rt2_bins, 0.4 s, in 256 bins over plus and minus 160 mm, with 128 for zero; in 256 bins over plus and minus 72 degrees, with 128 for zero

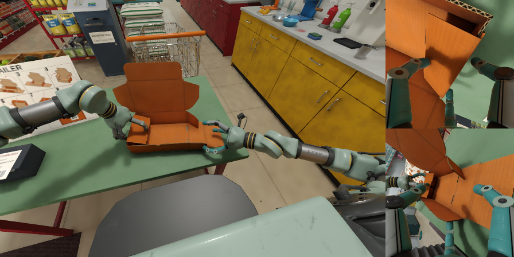R 434 -179 71, 64 69 -34, -23 -25 -94, 103, tips 0 -59 147, 51 30 147, -52 30 147. L 553 131 64, 23 -26 -94, -59 73 -34, 90, tips 0 54 146, 45 -27 147, -45 -26 147. Base. Camera 98 -20 548, 62 -16 -77, -25 -97 0

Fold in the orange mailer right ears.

0 167 132 128 128 128 135 70 128 128 128 128 128 128 128 128 128 128 128 128 128 128 128 104 128 128 128 130 127 128 126 128 128 128 128 128
